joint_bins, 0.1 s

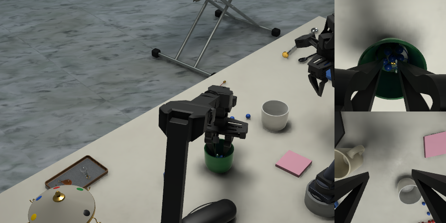R joints 61 -13 114 2 79 58, 193 -217 172, -4 1 -100, -4 100 2, 66. L joints 57 20 97 1 64 0, 287 112 52, -2 0 -100, 84 54 -1, 21. Camera -512 868 1047, 64 -47 -61, -62 -79 -5

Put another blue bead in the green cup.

128 128 128 128 128 128 255 127 124 121 128 135 130 83
